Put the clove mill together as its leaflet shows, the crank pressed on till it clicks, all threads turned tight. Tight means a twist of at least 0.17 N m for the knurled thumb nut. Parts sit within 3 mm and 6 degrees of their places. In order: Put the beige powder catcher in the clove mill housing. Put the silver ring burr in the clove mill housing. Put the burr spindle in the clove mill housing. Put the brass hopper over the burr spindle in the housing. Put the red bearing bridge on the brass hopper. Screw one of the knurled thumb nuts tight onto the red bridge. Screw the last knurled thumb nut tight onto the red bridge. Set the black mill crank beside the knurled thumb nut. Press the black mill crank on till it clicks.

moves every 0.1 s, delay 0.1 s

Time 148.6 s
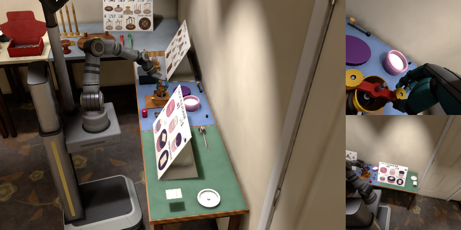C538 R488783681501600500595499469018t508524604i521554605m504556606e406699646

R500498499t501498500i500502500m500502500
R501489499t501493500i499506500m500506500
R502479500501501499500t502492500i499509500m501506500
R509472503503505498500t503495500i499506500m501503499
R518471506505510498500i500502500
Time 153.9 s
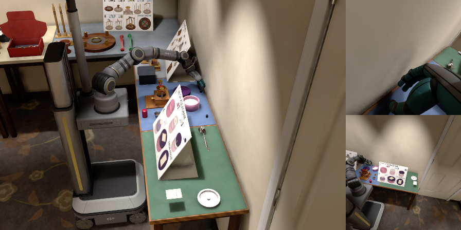C538 R550800716534593517544500410032t513517604i520562605m505562606e451739698

hold
R500509500
R499519501
R499527501
R500526500
R500518499
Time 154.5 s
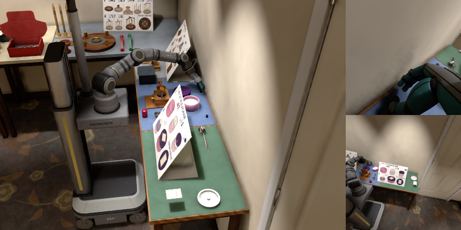C538 R549807717534593517544500410032t513517604i520562605m505562606e452743699

hold
hold
hold
Rt500502500i500498500m500496499
Rt500504500i500495500m500494499
Rm500495500
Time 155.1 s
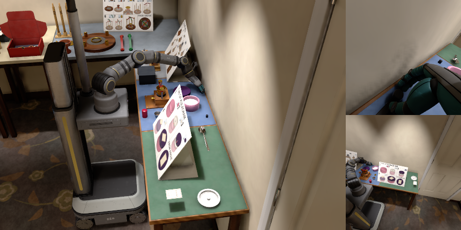C538 R549810717534593517544500410029t513518604i520561605m505559605e452744699

Rt500504500i500495500m500496500
Rt499504500i500495500m500496500
Ri500495500m500495500
Rt499504500i500497500m500495500
Rt499505500i500501500m500501500
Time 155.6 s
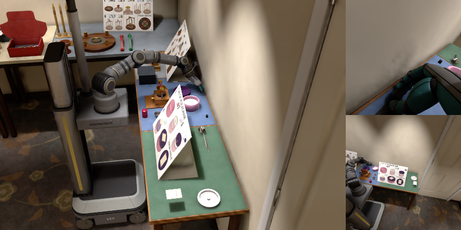C538 R549810717534593517544500410021t513520605i520554606m505553606e452744699

Rt499506500
Rt500507500
Rt500508500
Rt500509499
Rt499510499
Rt499510499
